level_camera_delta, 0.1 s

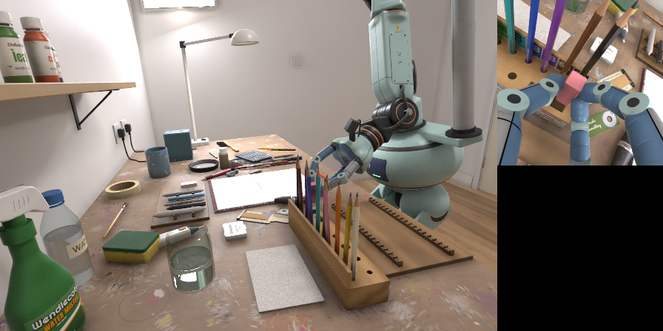R 128 234 560, -80 49 -34, -35 9 93, 11, tips 0 -25 152, 7 3 146, -6 3 146. Base. Camera 328, -2 30 95, 100 7 0

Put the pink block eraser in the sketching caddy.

R500503500500500500489t500512496i494491495m506491495 B500500500
